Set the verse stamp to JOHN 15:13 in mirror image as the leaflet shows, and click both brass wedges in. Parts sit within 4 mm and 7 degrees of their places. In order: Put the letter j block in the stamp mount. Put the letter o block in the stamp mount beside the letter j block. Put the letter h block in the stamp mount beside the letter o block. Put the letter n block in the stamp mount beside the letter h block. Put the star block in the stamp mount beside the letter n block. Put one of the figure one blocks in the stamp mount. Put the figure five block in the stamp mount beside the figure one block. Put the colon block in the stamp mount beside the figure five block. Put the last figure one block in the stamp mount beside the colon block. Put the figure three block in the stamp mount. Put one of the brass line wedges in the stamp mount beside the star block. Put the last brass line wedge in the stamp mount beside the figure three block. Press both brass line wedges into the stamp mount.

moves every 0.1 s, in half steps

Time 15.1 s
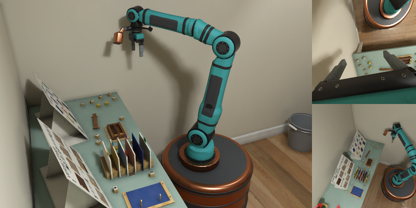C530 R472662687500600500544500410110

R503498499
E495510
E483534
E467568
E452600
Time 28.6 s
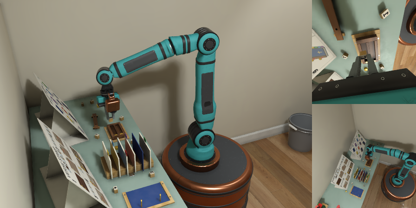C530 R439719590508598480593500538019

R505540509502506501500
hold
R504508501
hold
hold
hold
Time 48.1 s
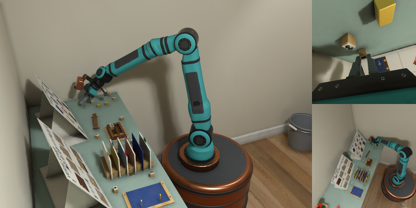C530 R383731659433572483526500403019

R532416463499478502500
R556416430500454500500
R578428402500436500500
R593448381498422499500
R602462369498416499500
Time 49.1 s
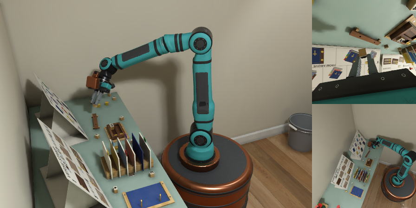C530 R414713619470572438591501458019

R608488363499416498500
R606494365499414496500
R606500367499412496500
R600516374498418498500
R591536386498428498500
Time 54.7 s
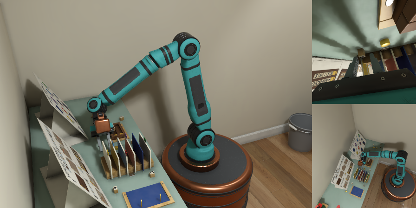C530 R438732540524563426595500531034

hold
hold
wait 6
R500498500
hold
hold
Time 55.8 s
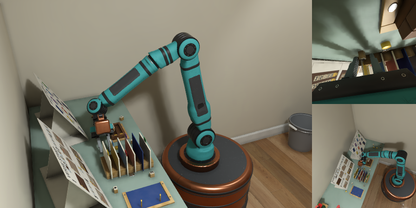C530 R438733540524563426595500531034

R502498501500500500466
hold
hold
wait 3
R502484501
R501468504
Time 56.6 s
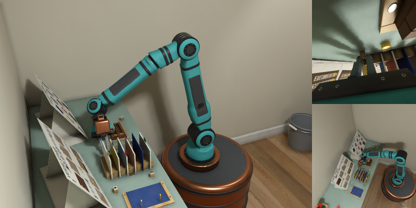C530 R438733540524563426595500531014

R500442525500494500500
R501428555500488500500
R502438597500480500500
R501458632500472500500
R501482656501466498500
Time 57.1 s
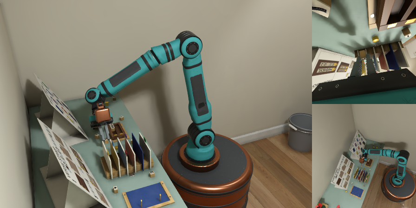C530 R438722552530563428592501539014

R500494667501464498500
R501496671503464499500
R503496669503464499500
R504498670503464499500
R502502667501464498500
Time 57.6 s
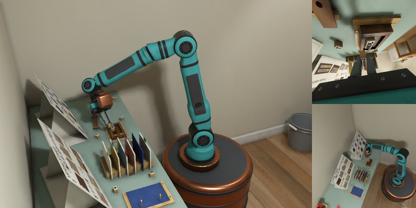C530 R438721586546563437580501560014

R502518660501466498500
R502536643501468498500
R503552602503476500500
R502560558
R504550521
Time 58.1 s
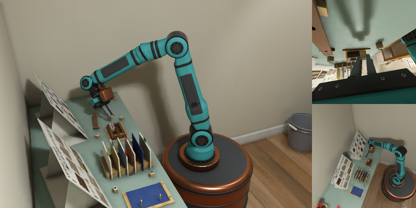C530 R437728611557563447568500574014

R503538506
hold
hold
hold
hold
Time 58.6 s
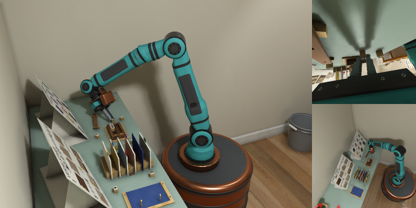C530 R437733612558563448567500574014

R501498499500500500520
hold
hold
hold
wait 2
R503482500500502500500
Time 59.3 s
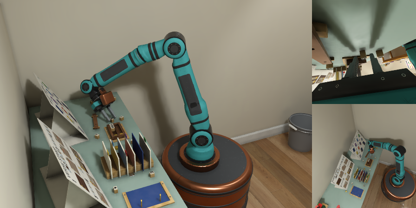C530 R437733612558563448567500574034

R503466500500508500500
R501458499501528501500
R501462499501552501500
R501470499501574501500
R498476499503586503500
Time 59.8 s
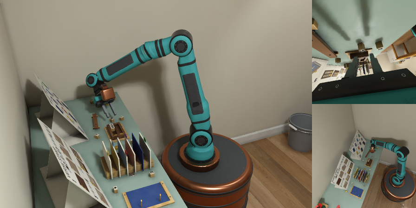C530 R437727612541564435585499552034

R497480498503590502500
R495484497503592504500
R494488498503594503500
R492492498503594503500
R492496497504594500500
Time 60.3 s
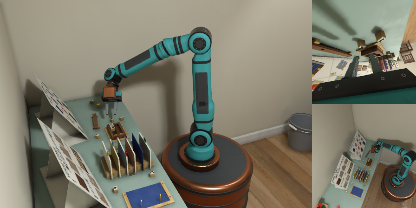C530 R436725612494566425600500492034

R492500498504594500500
R496506499504592499500
R498512501504586501500
R500524500503564501500
R501536502503540501500
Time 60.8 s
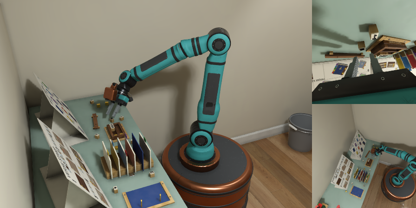C530 R435727611456568441580499440034

R500538500501520502500
R500532500
R503518500
hold
hold
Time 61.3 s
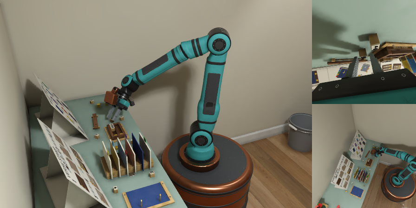C530 R434733611452568444576500435034

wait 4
R500498500500504500500
R500498500500506500466
hold
hold
R503498500500502500500
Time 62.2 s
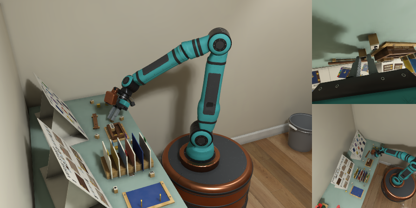C530 R434733611451568445574500433019

hold
hold
hold
R501480499
R502462496500496500500
R506434480500476500500
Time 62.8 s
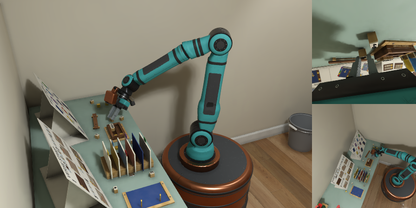C530 R434731611451568446574500433019

R512418459500452500500
R520420432500428500500
R528434411500410500500
R532452394500402500500
R535466388499396498500
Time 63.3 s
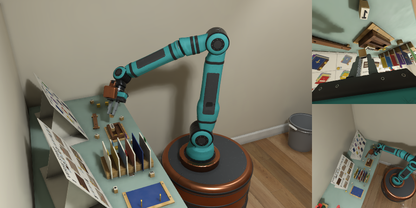C530 R438717598479569430596501473019

R535482386498396499500
R533496394498400498500
R526522420498422498500
R517544448498448498500
R510550476
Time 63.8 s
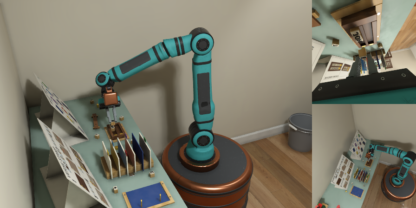C530 R443718580523569431595500532019

R506540489498488499500
R503522497
hold
hold
hold
hold
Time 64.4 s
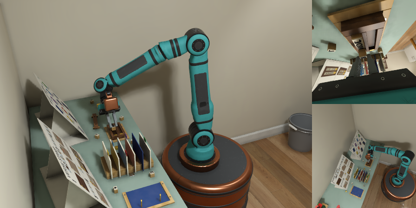C530 R444724578527568432593500537019

hold
R502498501
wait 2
R501504503
R500510506500502500500
R500512506
R500512504
R499508502
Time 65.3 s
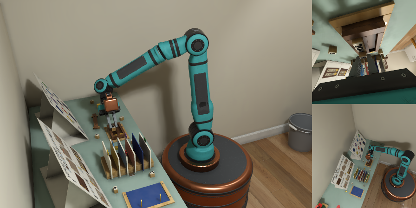C530 R444725579527568431593500536019

R500506500500500500500
R500508500
R500512500
R499512502
R499510502
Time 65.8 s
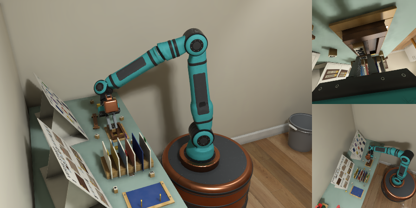C530 R443728579527568431593500536019

R499506502
R499504502
hold
hold
hold
